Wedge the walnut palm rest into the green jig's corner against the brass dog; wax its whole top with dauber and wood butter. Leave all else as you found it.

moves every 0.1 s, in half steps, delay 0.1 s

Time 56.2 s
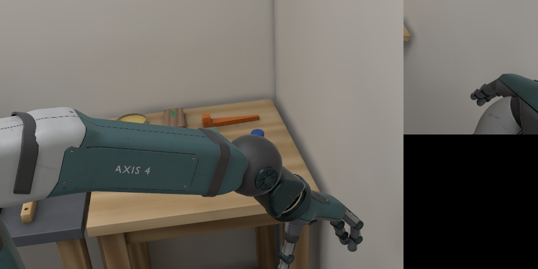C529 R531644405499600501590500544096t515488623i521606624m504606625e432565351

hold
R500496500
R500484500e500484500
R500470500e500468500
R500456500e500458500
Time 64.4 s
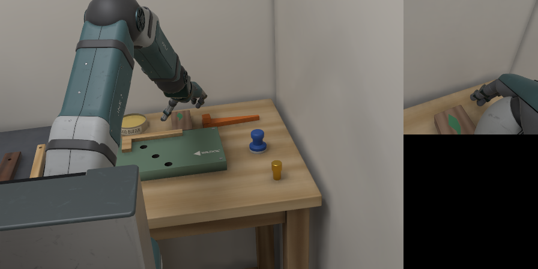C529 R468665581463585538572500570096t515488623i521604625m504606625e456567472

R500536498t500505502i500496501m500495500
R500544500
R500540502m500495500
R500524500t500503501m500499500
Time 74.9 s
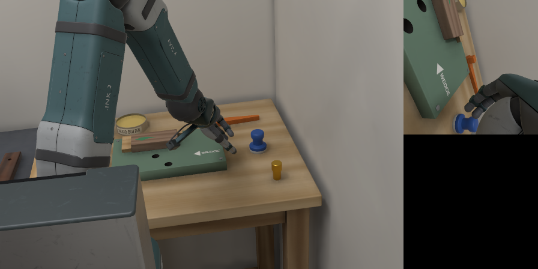C529 R502659521554583514483495598046t515516625i521577626m504577625e459543441

R593508453495510486500
R587506457495510486500
R568510464497508490500
R548514475498506492500
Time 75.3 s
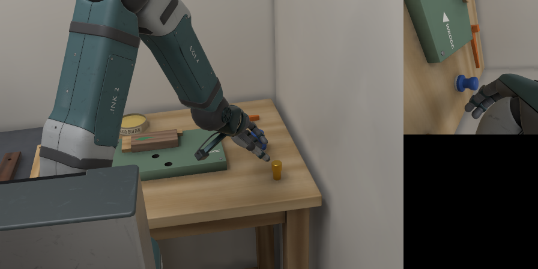C529 R520661512563578507490499600046t515516625i521577626m504577625e466544440

R527510488
R510502495
hold
hold
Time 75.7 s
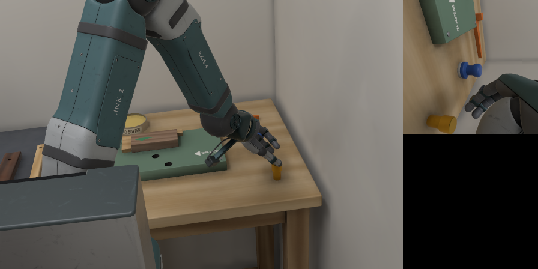C529 R525662510565576506492500600046t515516625i521577626m504577625e469546441

R502516500t500501500i500499500
R502530498t500505499i500497500m500499500
R500536498t500505500i500495500m500496500
R500530500t500505500i500495500m500495500
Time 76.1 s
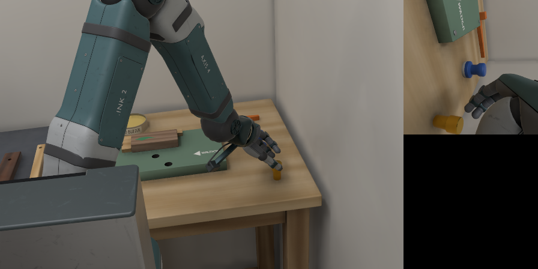C529 R525666510565576505492500600042t515519624i521575626m504576625e470547442

R500518500t500503500m500495500
Rt500503500i500497500m500499500
Rt500499500i500499500
Rt500504499i500497499m500499500
Rt500504500i500495500m500495500
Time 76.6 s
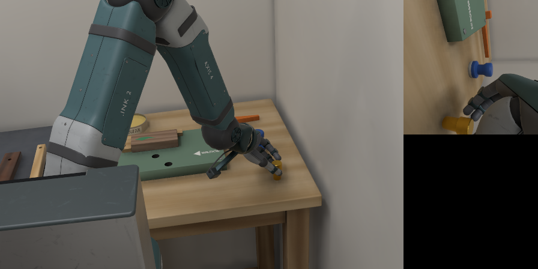C529 R525670510565576505492500600034t515523625i521570626m504572625e472549445

Rt500512500i500488500m500488500
R500500500i500490500m500488500
Rt500502499i500499499m500499499
Rt501505498i500498498
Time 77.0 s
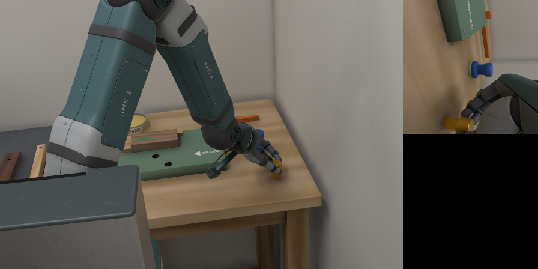C529 R525670510565576505492500600019t515529625i521563626m504563626e472549445

Rt501510497i500496498m500502499
Rm500499499
Ri500493499m500497500
Rt501508498i499492498
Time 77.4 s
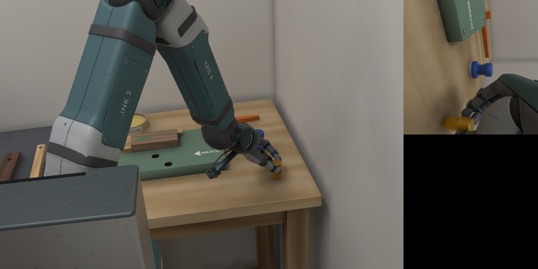C529 R525670510565576505492500600019t515530624i521564625m504565625e472549445

Rm500497500
Rt501509498i499492498m500497499
hold
R500498500
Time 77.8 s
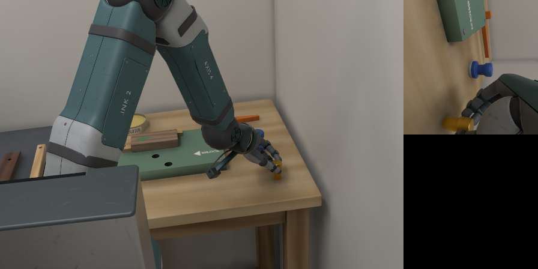C529 R525670510565576505492500600019t515530624i521563625m504564625e472549445

R498484500
R494468502500498500500
R469460508500494500500
R441460516500488500500
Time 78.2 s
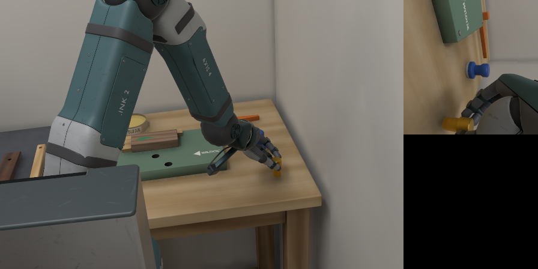C529 R525666510565576506492500600019t515530624i521563626m504564625e470548443

R416468525500482500500
R402476528500478500500
R396484530500476500500
R394486532500474500500
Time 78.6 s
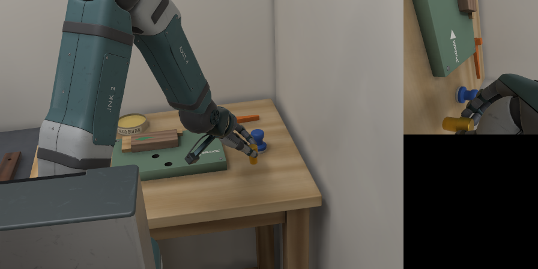C529 R509660514564576513480500598019t515530624i521563626m504564625e462543439

R394488532500474500500
R392490532500474500500
R392490534500474502500
R392488534500474502500
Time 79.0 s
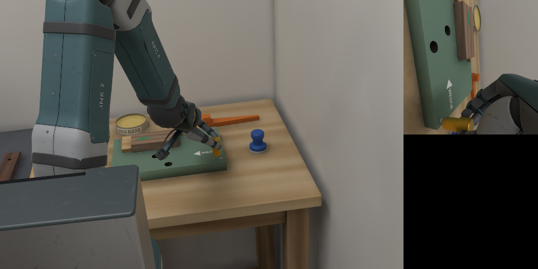C529 R488657521561575525462500593019t515530624i521563626m504564625e454541437

R392490534500474500500
R392494532502474500500
R396502530502476502500
R408512529500480502500
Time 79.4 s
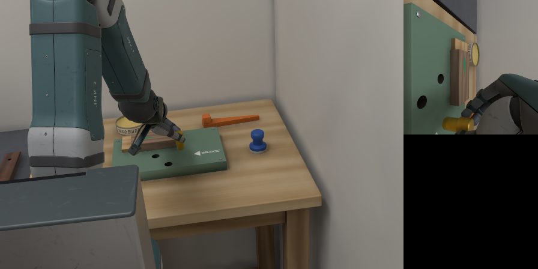C529 R466655528555575535446500584019t515530624i521563626m504564625e448540438

R437526518500486500500
R467534510500492500500
R488526503
hold
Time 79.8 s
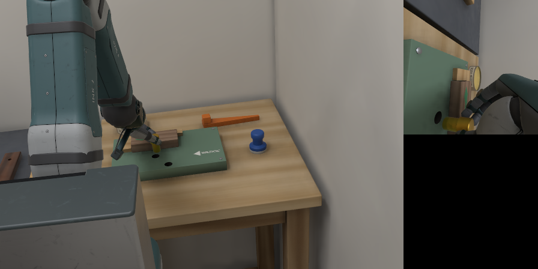C529 R453660532551576541438500578019t515530624i521563626m504564625e445543443

hold
R498498498
R500500500500500502500
R500502500500504506500t502510497
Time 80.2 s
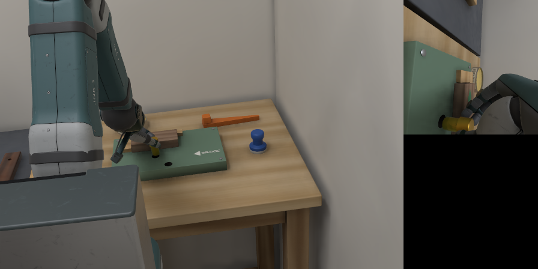C529 R453661532551576541437500578019t515530624i521563626m504564625e445543445

R500506498497508510500
R502510498498506508500
R502512500
R500508500
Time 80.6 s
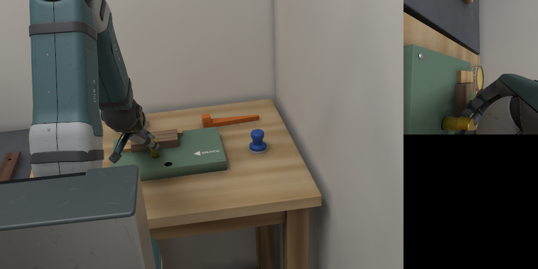C529 R453663532549579538441498581018t516530624i521563626m504564625e445544445

hold
hold
hold
R500508500
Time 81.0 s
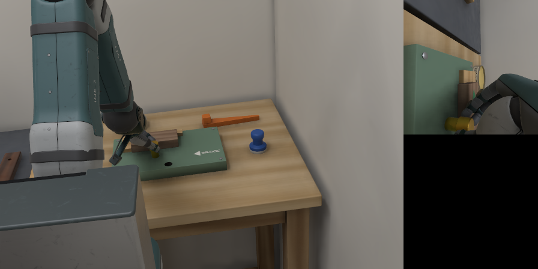C529 R453664532549579538441498581018t516530624i521563626m504564625e445544446

R500516500
R500520500
R500518500t501507498i500494498
Rt500502500i500498500m500499500
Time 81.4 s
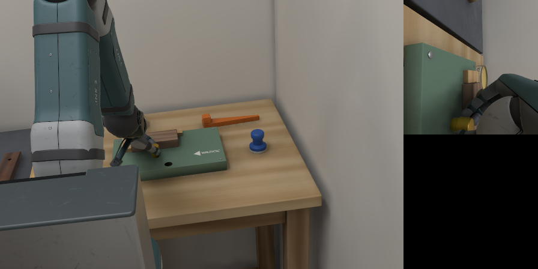C529 R453667532549579538441498581018t516530624i521563626m504564625e445546449

Rt500499500i500501500m500502500
R502504498t500497500i500504500m500504500
R502502496i500504500m500505501
R502502496498500500500t500498500m500504501
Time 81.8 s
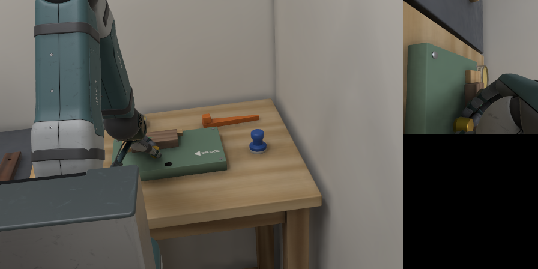C529 R452667532549578538441497581022t516528624i521565626m503564624e445546450

Rm501504501
hold
hold
R494488496m501504501
R487474491498498500500
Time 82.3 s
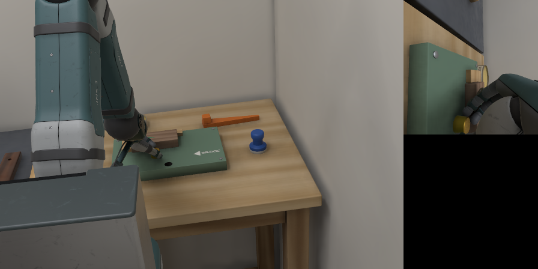C529 R453667531549579538441497581026t516526624i521567626m504566625e445546449

R487462489498496500500i500502500m500501500
R492458494t500495500i500505500m500503500
R503462510498502502500
R518468531496508506500
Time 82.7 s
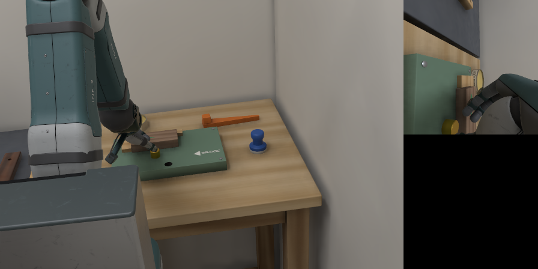C529 R450660530548579538440498580030t516525624i521569626m504570625e444542442

R538480560489516509500
R553488581487522513500
R560494594485524515500
R562496596485526515500
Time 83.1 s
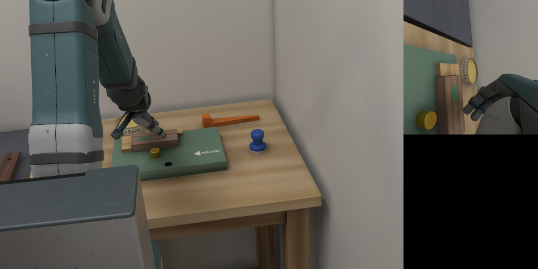C529 R457656540546584528448500585036t515521624i521572626m504572625e446543445

R564498596485526515500
R564500596487524515500
R564500596487524515500
R562502596487524513500
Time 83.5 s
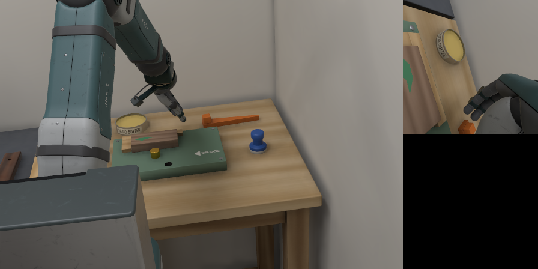C529 R470656560540591510464505593036t515521624i521572626m504572625e451553459

R559510590489522513500
R553522579491518511500
R535532552496512506500
R517536525500506502500
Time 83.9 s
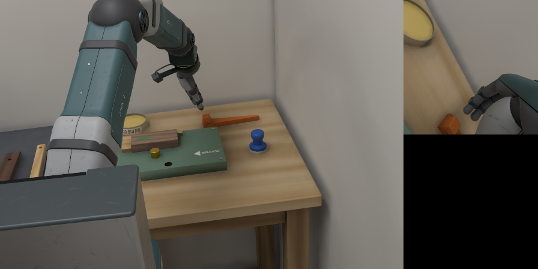C529 R482658578531595495479512597036t515521624i521572626m504572625e458570473

R504522506
hold
R500500500500500500500
hold
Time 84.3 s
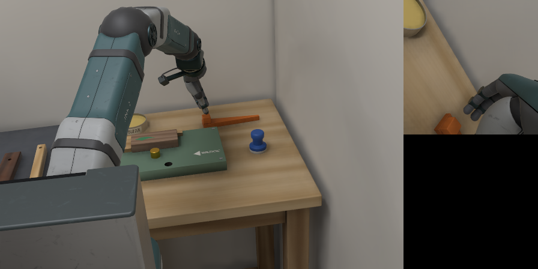C529 R484663581529595494481512598036t515521624i521572626m504572625e459575477

hold
R500516500
R502532500
R502538500
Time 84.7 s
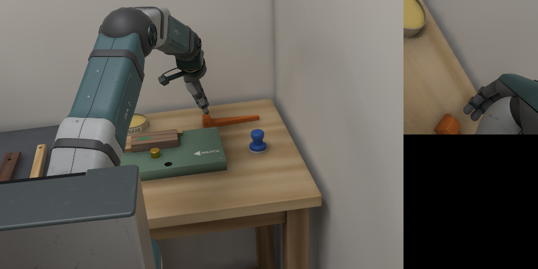C529 R484664581529595494481512597036t515521624i521572626m504572625e459576477

R500532500
R500520498
R500508500
hold
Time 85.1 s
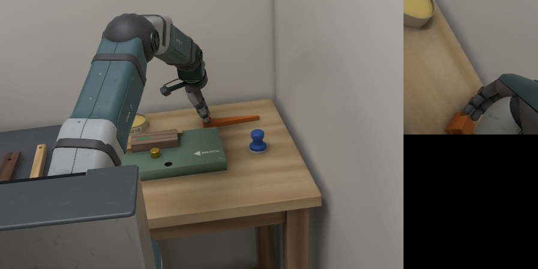C529 R484671581529595494481512597036t515521624i521572626m504572625e460579479

Rt500507500i500492500m500494500
Rt500513500i500486500m500488500
Rt500513500m500488500
Rt500501500i500495499m500494500
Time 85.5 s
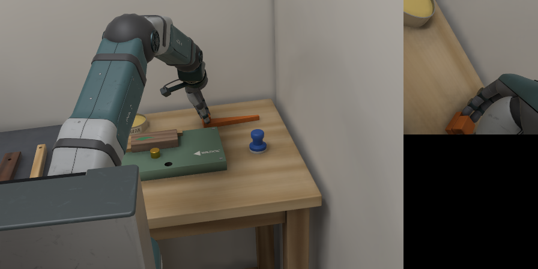C529 R484671581529595494481512597025t515527625i521566626m504567626e460579479

Rt500502499i500494498m500499499
Rt500508498i500492498m500499499
Rt501513497i500491498m500499499
Rt502514496i499490497m500498499
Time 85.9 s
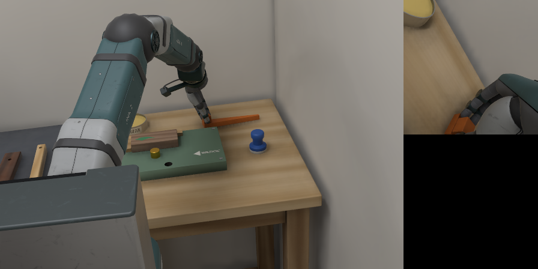C529 R484671581529595494481512598021t515527625i521563626m504563625e460579479

Rm500497499
Rt502512497
hold
hold
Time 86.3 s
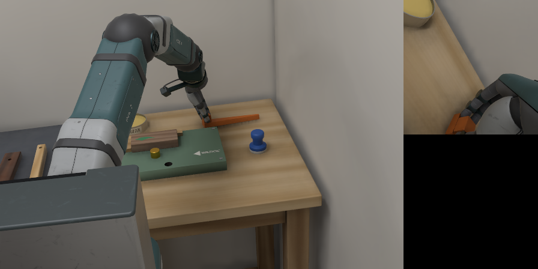C529 R484671581529595494481512598020t514529624i521563627m504563626e460579479

hold
hold
R500484500
R500464500
R500436500
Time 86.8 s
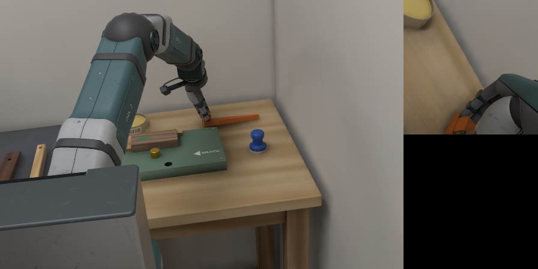C529 R484669581529595494481512597020t514529624i521563626m504563626e460579479

R500416498500504502500
R500400494498512508500
R503400488493522516500t503511497m500496498
R503432482489536523500
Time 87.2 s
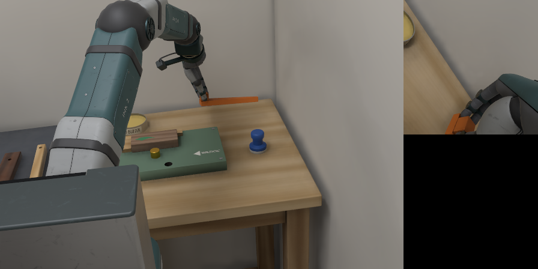C529 R484651580525596491486513598020t514529624i521563626m504563626e459572475

R503470478486548529500
R503496478486554529500
R503506476486554527500
R503510476484554527500
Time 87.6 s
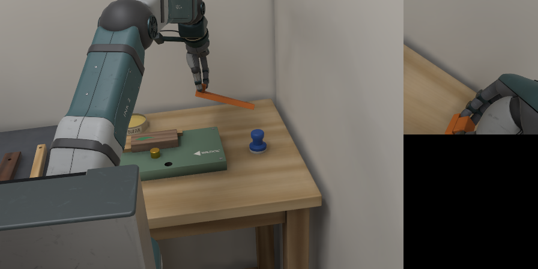C529 R483645575500598478517522596020t515528624i521563626m504563625e460571474

R503508476484556525500
R505508478483558523500
R507506478483558521500
R507506478483558519500
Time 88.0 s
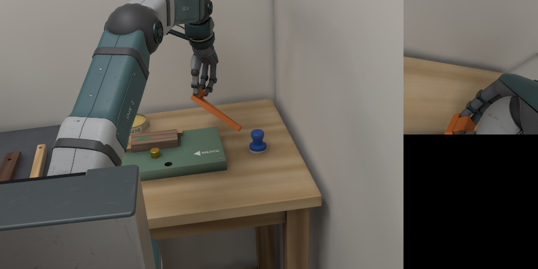C529 R483647570472592472549538579020t515528624i521563626m504563625e462574475

R507502476483558517500
R509502477483558515500
R511502479481560513500
R511502479481560511500
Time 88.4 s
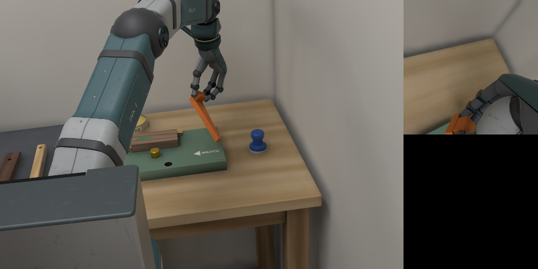C529 R484647565451584478571553547020t515528624i521563626m504563625e465576476

R511500477481560509500
R512500475480558507500
R514500475478558505500
R514500475478560503500
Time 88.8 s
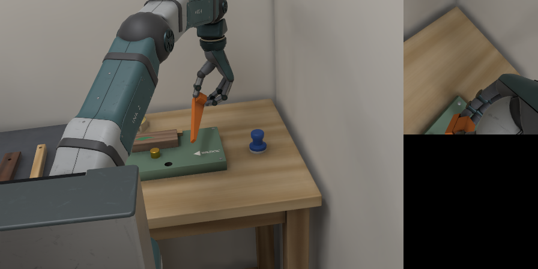C529 R486647561439579491579562505020t515528624i521563626m504563625e467578476

R514498475478560501500
R514496473478558499500
R516498471476558499500
R516496471474558496500
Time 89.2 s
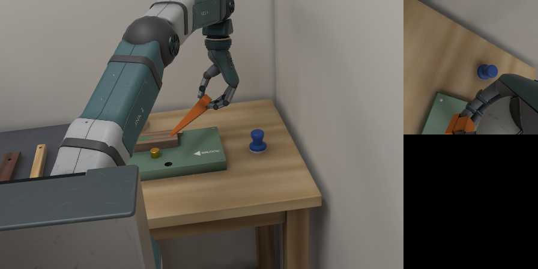C529 R489647556438578506571559462020t515528624i521563626m504563625e469580477

R516496469474558494500
R516494467474558492500
R516494465473556490500
R516492465471556488500
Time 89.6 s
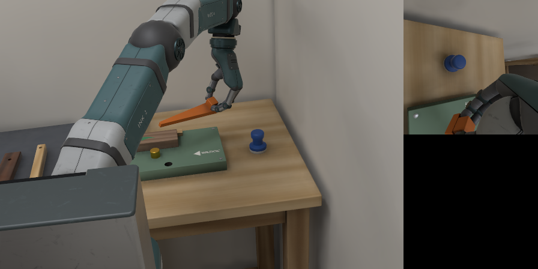C529 R493646550447583516550546426020t515528624i521563626m504563625e471583477

R516492465471554486500
R514494463471554486500
R514506463471550484500
R512538469473542486500
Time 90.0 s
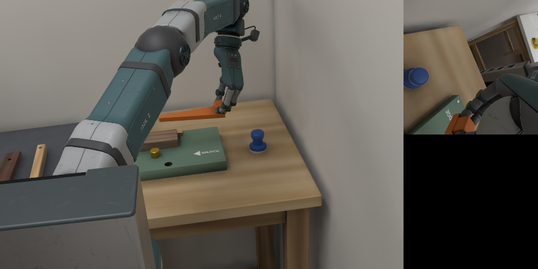C529 R497645542462591516519524405020t515528624i521563626m504563625e473585478

R509566479481530489500
R505568488488516493500
R500552496496506498500
R498530500
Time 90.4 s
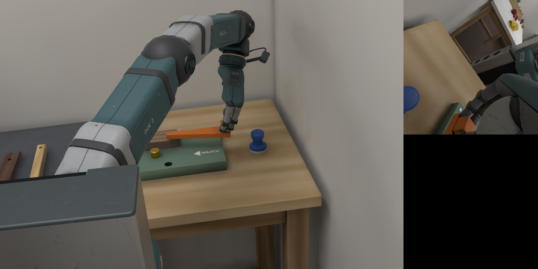C529 R499657538471595511502511401020t515528624i521563626m504563625e475590479

hold
R500500500
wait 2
R500508500
R500516500500498502500
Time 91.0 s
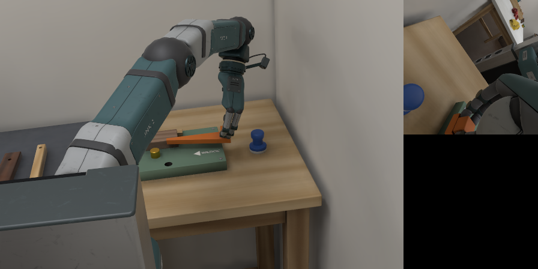C529 R499659538471595511502512401020t515528624i521563626m504563625e475592479

R500522500500496502500
R502520500502496502500t502509498i500492497m500498499
R500512500t501503500i500497500m500499500
R500504500t500499500i500501500m500501500
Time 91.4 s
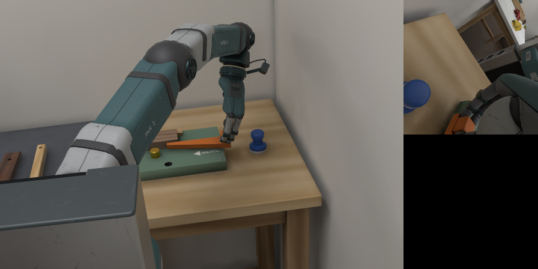C529 R499663538470595511503512401020t515528624i521563626m504563625e475593480

Rt500497500i500503500m500503500
Rt500495500i500506500m500505500
Rt500494500i500509499m500507500
Rt500497500i500506499m500505500
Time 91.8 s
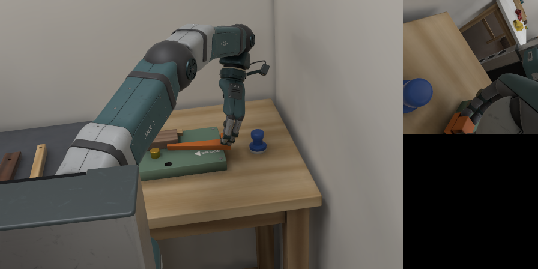C529 R499664538470595511504513401026t515525625i521566627m504566625e475593480

Rt500500499i500502499
Rt500501500
hold
hold
R518498499500504500500
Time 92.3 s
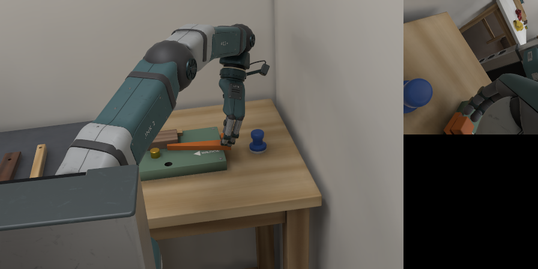C529 R499664538470595511504513401033t515523624i521571625m504571625e475593480

R534494500t500496500i500503500m500504500
R538490500508496504500
R528486500515484509500m500503500
R514480499527466512500t500499500
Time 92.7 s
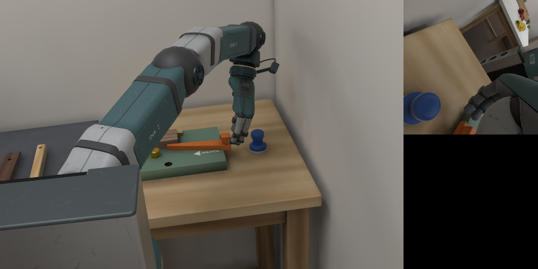C529 R505662538467593514505516401039t515520625i521573625m504574625e478596480

R502480498535450514500
R494482500539442512500
R494486500537438510500
R494494502538436508500
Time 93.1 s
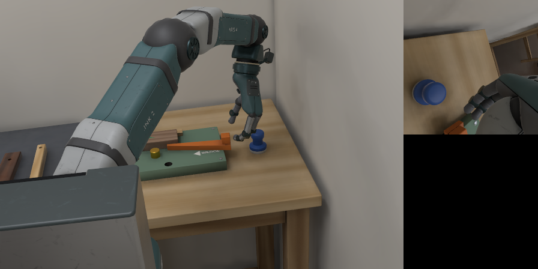C529 R505658538452585522535541416040t515519624i521574625m504574625e478581473

R494500502536434504500
R494504502534434500500
R492508502530434498500
R492516504528434496500
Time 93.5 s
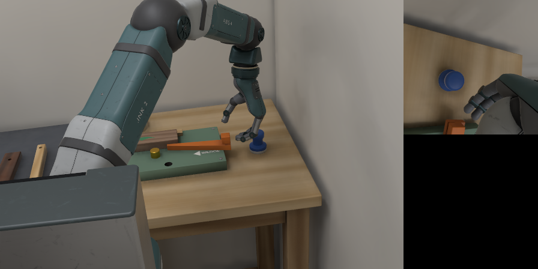C529 R503658538440579516566559454040t515519625i521574625m504574625e475570467

R492520504527436492500
R490520503523446491500
R488518501516458493500
R482514501508478496500
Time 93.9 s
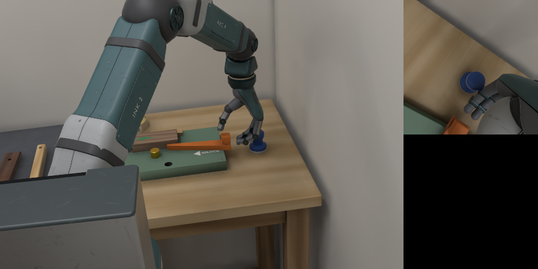C529 R501662539440580504580560496040t515519625i521574625m504574625e473564463

R474508500502492498500
R470502498
R472502498
R472500498
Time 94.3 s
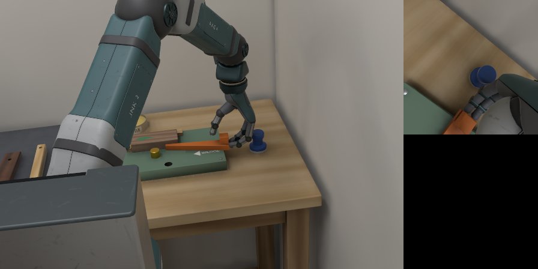C529 R496664538441581501581559503040t515519625i521574625m504574625e471562463

R472500500
R468498502500500500500
R464500504
R462500506500496500500
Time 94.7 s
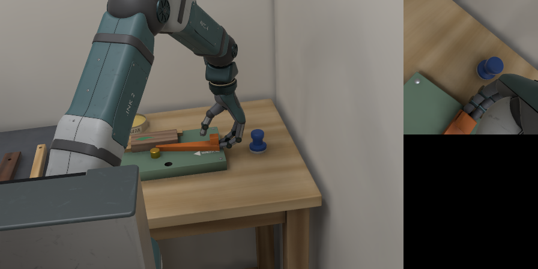C529 R490664539441581501581559503040t515519625i521574626m504575625e468561462

R459500508500494500500
R459500510500492500500
R461500508500492500500
R464500504500494500500
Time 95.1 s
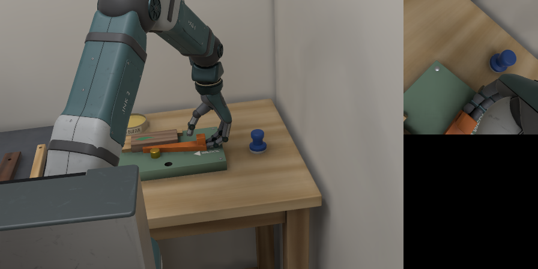C529 R481664540441581499580559507040t515519625i521574625m504575625e464560463

R466500500
R472500496500498500500
R476500497
R478500497
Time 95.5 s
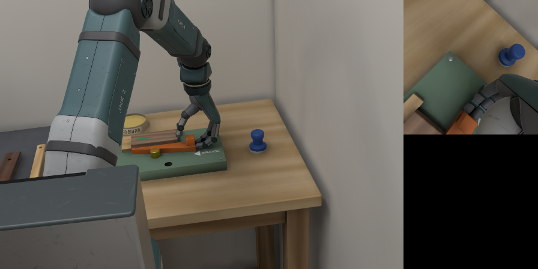C529 R475664540441581497580559509040t515519625i521574625m504575625e461559463

R478500497
R478500497
R474502496
R470504496m500495500
